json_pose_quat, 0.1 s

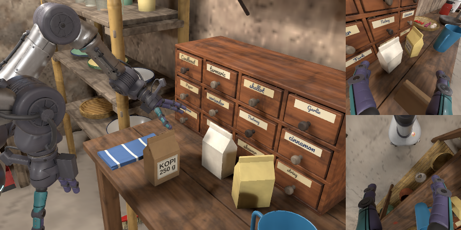R 272 -36 1011, 0 0 -100, 0 100 0, 83, tips 0 -50 96, 8 49 97, -8 49 97. L 385 378 954, 85 -16 -50, -16 -99 4, 83, tips 0 57 92, 8 -56 93, -8 -56 93. Camera 498 -345 1349, -15 87 -47, 99 17 0
{"right": {"position": [0.272, -0.036, 1.011], "rotation": [0.001, 0.000, 1.000, 0.000], "gripper": 0.083, "thumb": [0.000, -0.050, 0.096], "index": [0.008, 0.049, 0.097], "middle": [-0.008, 0.049, 0.097]}, "left": {"position": [0.385, 0.378, 0.954], "rotation": [0.058, 0.863, -0.057, 0.499], "gripper": 0.083, "thumb": [0.000, 0.057, 0.092], "index": [0.008, -0.056, 0.093], "middle": [-0.008, -0.056, 0.093]}}

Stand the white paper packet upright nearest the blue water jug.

{"left": {"position": [0.401, 0.374, 0.951], "rotation": [0.019, 0.865, 0.011, 0.502]}}
